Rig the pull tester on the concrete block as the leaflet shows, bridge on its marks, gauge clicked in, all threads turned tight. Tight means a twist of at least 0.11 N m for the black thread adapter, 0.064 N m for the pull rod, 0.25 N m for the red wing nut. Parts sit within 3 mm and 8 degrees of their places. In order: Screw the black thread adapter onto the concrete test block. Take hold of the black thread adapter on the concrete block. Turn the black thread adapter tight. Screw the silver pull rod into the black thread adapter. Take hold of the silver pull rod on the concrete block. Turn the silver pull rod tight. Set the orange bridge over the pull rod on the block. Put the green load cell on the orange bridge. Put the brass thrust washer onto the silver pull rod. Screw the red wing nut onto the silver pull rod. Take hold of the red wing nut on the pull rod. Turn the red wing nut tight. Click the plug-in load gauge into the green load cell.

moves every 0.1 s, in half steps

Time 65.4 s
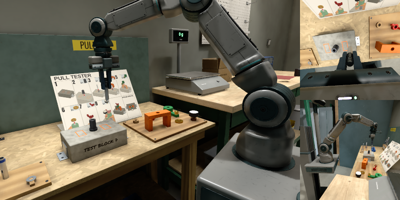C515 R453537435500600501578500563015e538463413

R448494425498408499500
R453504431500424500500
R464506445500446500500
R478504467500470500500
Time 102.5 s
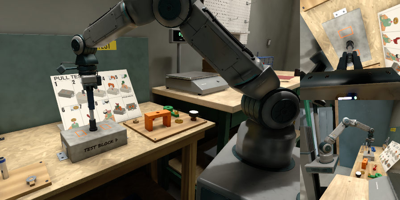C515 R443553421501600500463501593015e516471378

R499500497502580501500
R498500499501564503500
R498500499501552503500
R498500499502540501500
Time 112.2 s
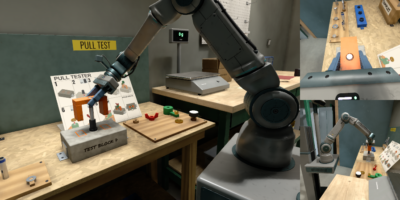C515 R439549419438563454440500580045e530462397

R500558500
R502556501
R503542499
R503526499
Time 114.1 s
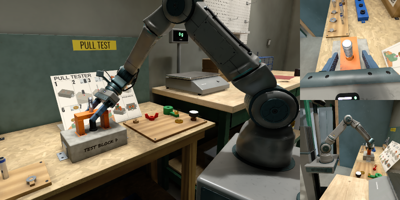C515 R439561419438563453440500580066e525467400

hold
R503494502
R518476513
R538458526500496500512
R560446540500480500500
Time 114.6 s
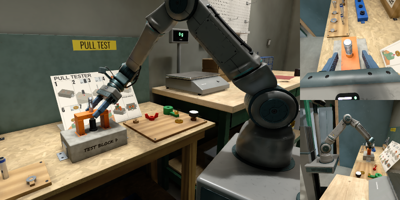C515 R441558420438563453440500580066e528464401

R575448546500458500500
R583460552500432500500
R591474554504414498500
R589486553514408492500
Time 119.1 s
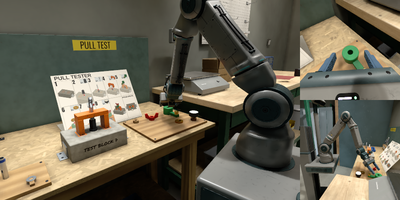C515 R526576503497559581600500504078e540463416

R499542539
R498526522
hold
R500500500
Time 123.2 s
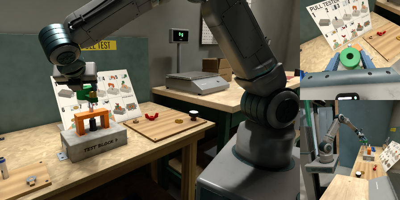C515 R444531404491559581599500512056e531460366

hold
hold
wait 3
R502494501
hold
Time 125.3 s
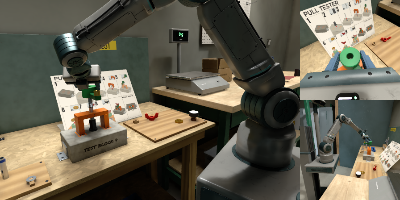C515 R442534423490559580599500512056e528461372

R501532498
R501546498
R501552498
R501548498
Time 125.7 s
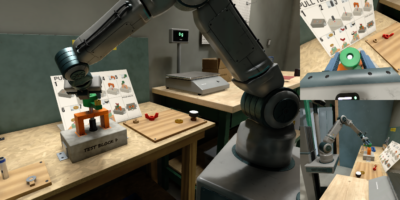C515 R442544423491559581599500512056e524464371

R501534498
R503524499
hold
R503502499
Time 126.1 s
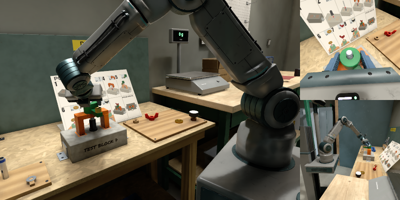C515 R442549423490558581599500512056e522466371

hold
hold
R501496498500500500500
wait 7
R502500501500500500516
hold
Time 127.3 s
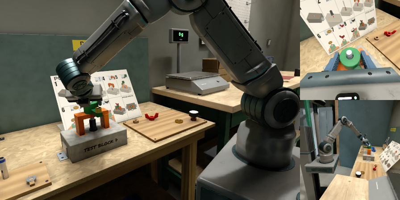C515 R442549423491558581599500512071e522466371

hold
R501500498
R501496494
R503478476
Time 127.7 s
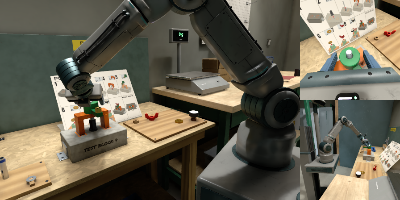C515 R443549423491558581599500512072e522466370

R515462465499500502494
R545456481499506502500
R579466513497514501500
R602484549498522499500
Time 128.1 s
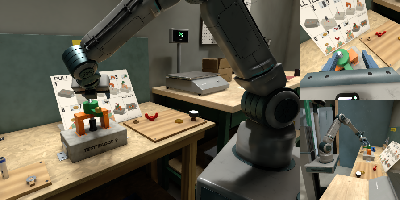C515 R453541421495559580600501506066e530460370

R612502567498526499500
R615518573498530499500
R613528572497532501500
R611536571497534501500
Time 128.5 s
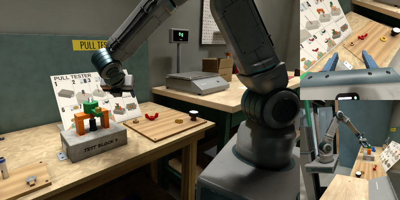C515 R477544435512560579599501485066e538455375

R610540570497536501500
R611542568498536499500
R609544567498536499500
R609546567497534501500
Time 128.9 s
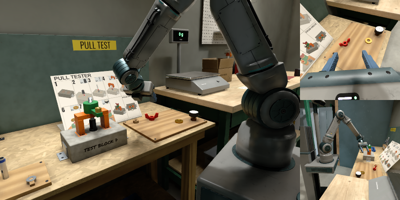C515 R499553449531561573592500460066e538454380

R607548566497534501500
R605554562497534501500
R600562559497532501500e466524533
R592570557497528501500
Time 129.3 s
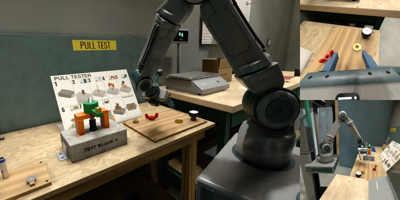C515 R521565462547562563580500440066e534457387

R582572551499522502500
R565562543499516502500
R548546529500512500500
R524522515
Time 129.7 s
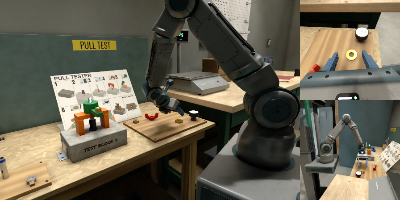C515 R533576470553563557573500431066e526464395

R507508504
hold
hold
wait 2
R498500499
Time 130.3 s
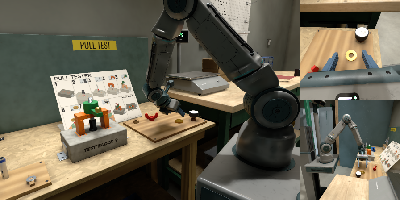C515 R533577470553563557573500432066e526465396

hold
R498500499
hold
hold
R509524508
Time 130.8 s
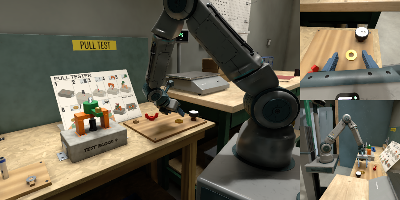C515 R533577470553563557573500432066e526465395

R520546517
R524554522
R520542517
R511524509
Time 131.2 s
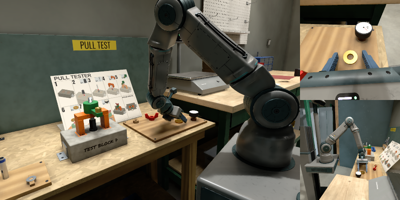C515 R537586473553563557573500431066e519472399

hold
hold
R500500500499500502460
R500500500500500500460
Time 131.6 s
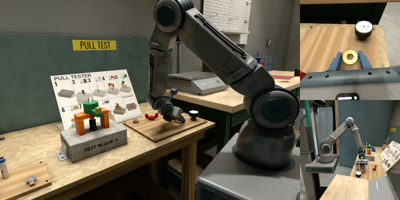C515 R538587473553563557573500431045e519472400

R500500500500500500460
R500500500500500500490
R500500500500500500490
R500500500500500500490
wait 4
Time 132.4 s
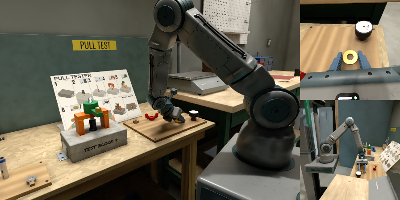C515 R538587473553563557573500431042e519472400

R498472499
R495446497
R482428487500494500500
R465424476500488500500
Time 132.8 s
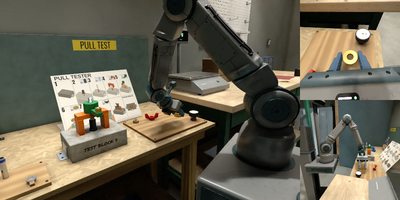C515 R535577472551563558575500434042e525466397

R443416463500482500500
R431412452501476498500
R420412446501470498500
R416418446500468500500
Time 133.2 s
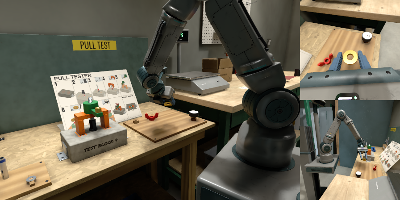C515 R520559462540563567586500448042e539455387

R411426443500466500500
R404436438500464500500
R397446434500462500500
R397454431500462500500
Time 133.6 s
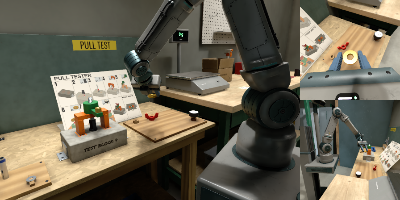C515 R503547451524563574595500469042e548450381

R395460430502462501500
R393462429502462501500
R393464429500464500500
R394466428500464500500
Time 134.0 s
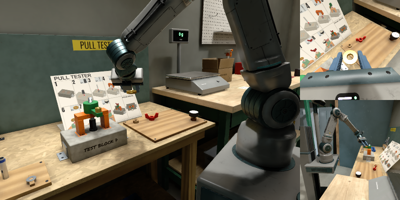C515 R478538435502563578600500498042e548450377

R391472425500464500500
R392478424500466500500
R394490425500470500500e462518474
R400498429502474501500
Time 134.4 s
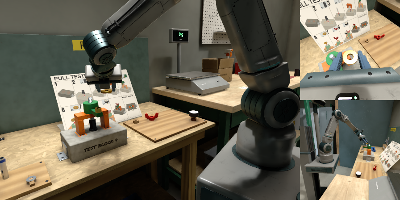C515 R456535419484563576598500521042e543452373

R416504441502480501500
R439506458500486500500
R469506478
hold
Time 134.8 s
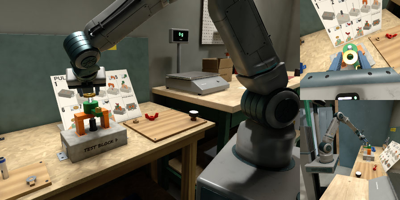C515 R445536412478563574596499529042e536456370

hold
hold
hold
hold
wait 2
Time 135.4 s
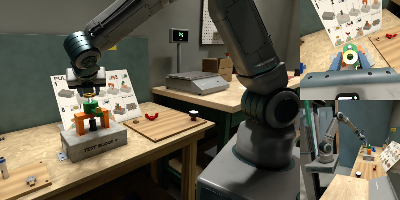C515 R445536412478563574596500529042e536456370

R495500523
R489502545
R485504554
R484506544
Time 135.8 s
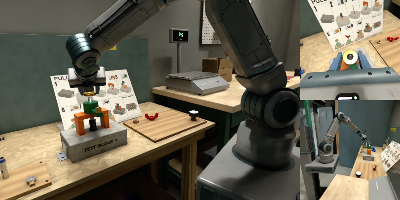C515 R443537420478563574596500529042e534457372

R489508529
R496512514
R500516504
R500518500
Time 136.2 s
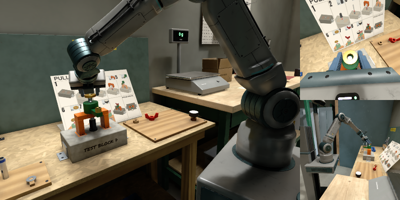C515 R442540423478563574596500529042e532458373

R500526500
R500530500
R502522501
hold
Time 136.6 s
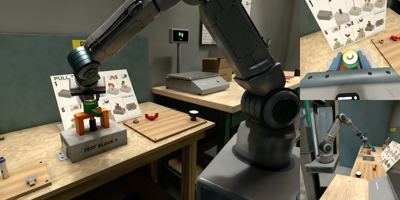C515 R442544423478563574596500529042e530460373

R502500501
R500500500500500500500
R500500500500500500516
hold
hold
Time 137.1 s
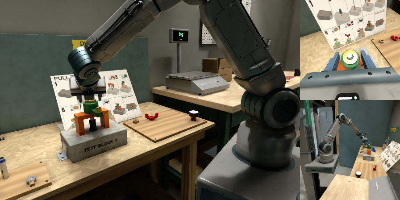C515 R442544423478563574596500529058e530460373

hold
R501496498
R506478483
R516458470499502502494
R537452485494512499500
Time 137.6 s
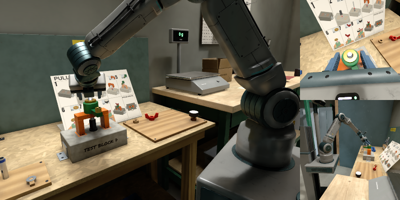C515 R443540420478563574596500528052e533458372

R558460520488524497500
R572482559480538497500
R580502583475548499500
R581522593469556500500
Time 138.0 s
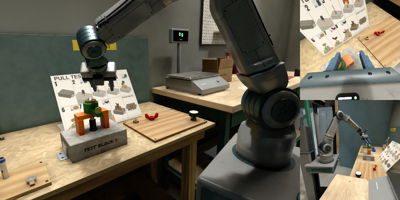C515 R455535426493571571600501509052e538454377

R581532590467562501500
R578540586466566505500
R575546584466568509500
R573548583466570517500
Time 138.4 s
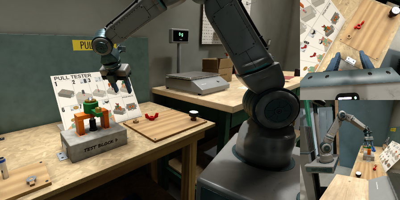C515 R471542444518585550594500465052e536456388

R570548581469570520500
R568550580471568524500
R564552579473566528500
R559558579478564529500
